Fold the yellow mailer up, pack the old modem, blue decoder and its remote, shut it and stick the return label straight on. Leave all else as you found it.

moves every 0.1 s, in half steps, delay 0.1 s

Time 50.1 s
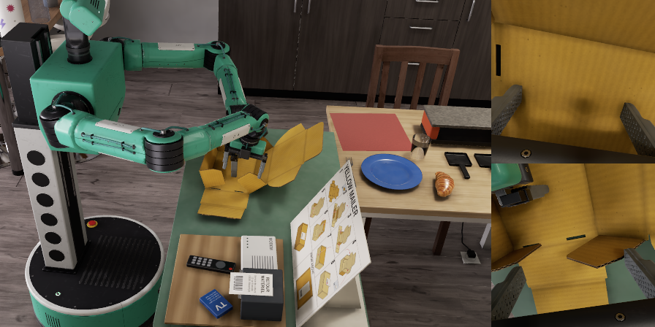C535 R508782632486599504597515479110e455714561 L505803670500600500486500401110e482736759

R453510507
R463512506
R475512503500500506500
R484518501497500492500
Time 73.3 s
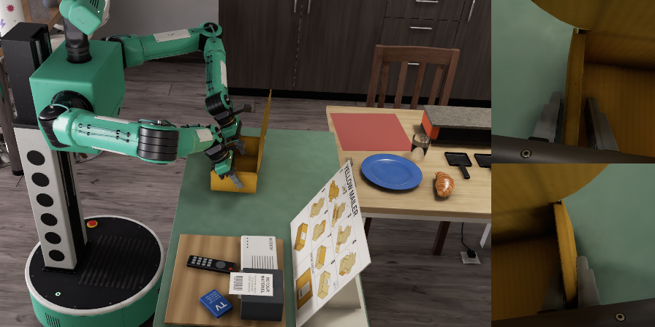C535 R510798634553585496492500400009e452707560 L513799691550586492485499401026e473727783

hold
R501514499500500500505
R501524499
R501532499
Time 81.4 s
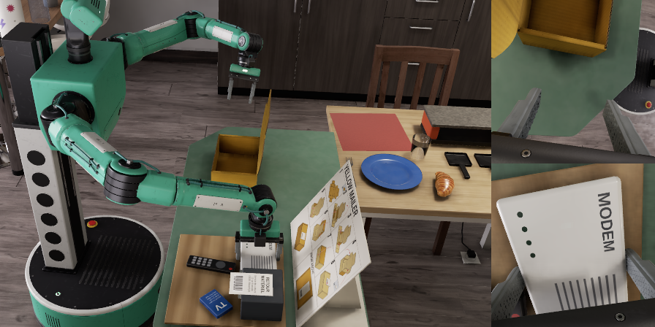C535 R522801550499600500600501499104e433721536 L506761717486591460401489508070e454725809

R499498501500500500490
R499482501500500500490
R499450501500500500490
R497418503e496468501
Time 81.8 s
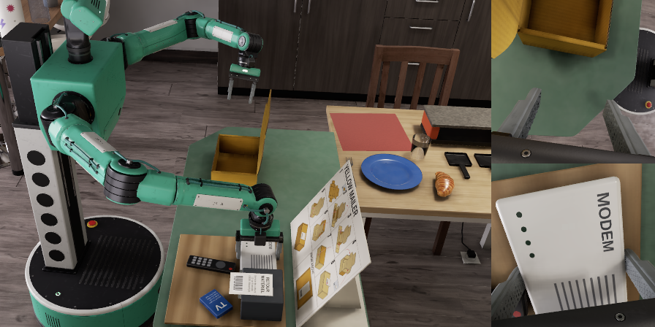C535 R522799550499600500600501499105e433720536 L506761716486591460401488508070e454725809

R494396506e494456503
R484404524e489460500
R470428552e486468497
R458458576500502500500e484474496
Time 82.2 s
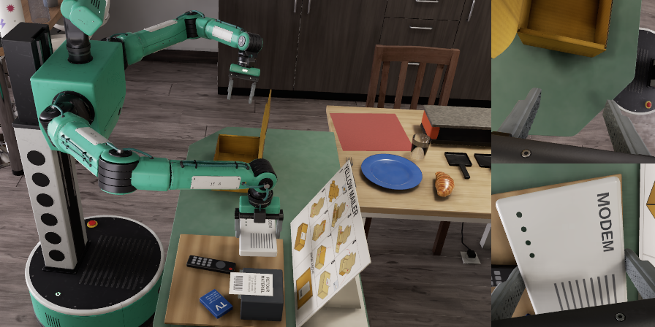C535 R520780554500600500600500499105e430712535 L506761717486591460401489508070e454725809

R451480589500504500500
R448496595
R448500598501502501500
R449500599503504500500e509490508
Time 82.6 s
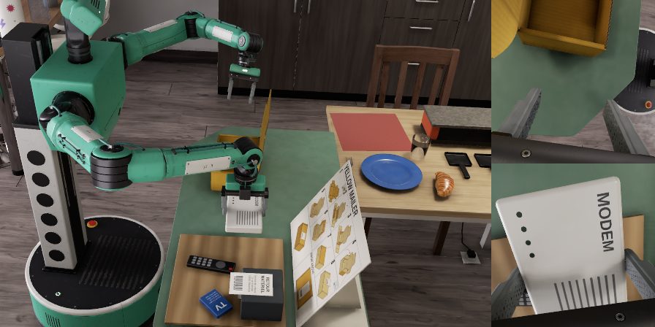C535 R509776574500600499600500497105e426708534 L506761717486591460401488508070e454725809

R454500600e516484516
R461500602501502501500e530488524
R470500606e541490532
R482500606500502500500e550486544
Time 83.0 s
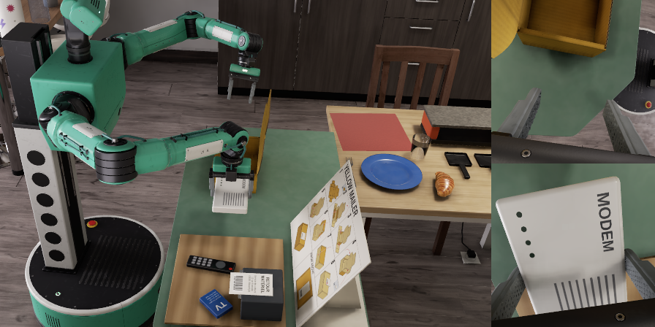C535 R500776596500600500600500495105e428705536 L506760717486591460401489508070e454725809

R492500607e557486554
R502498609e562488562
R510498609e565494568
R512500607e562492573
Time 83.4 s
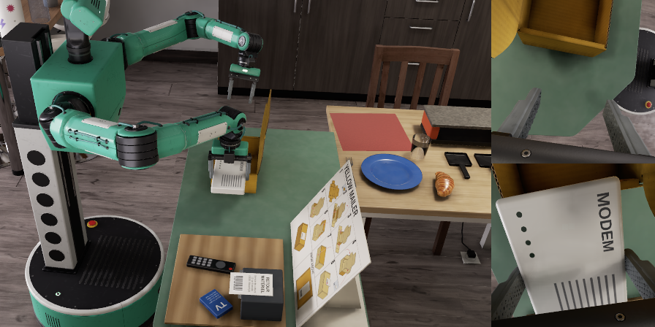C535 R499777620500600500600500494105e440702547 L506761717486591460401489508070e454725809

R510500606e558492578
R510498606501502499500e555498581
R510498606e552502583
R512498605e550506586
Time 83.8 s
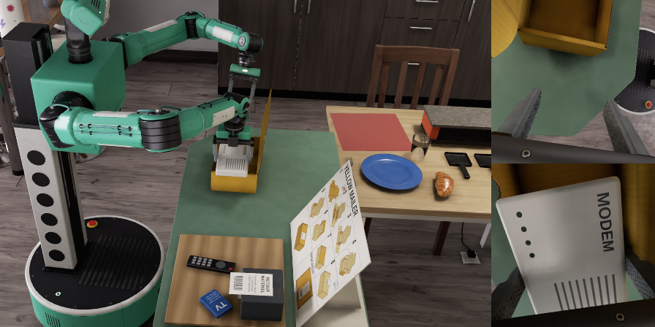C535 R502777643500600500600500493105e452700564 L506761717486591460401488508070e454725809

R512498605e545504590
R507498581e533504572
R503496537e514504534
R499496504
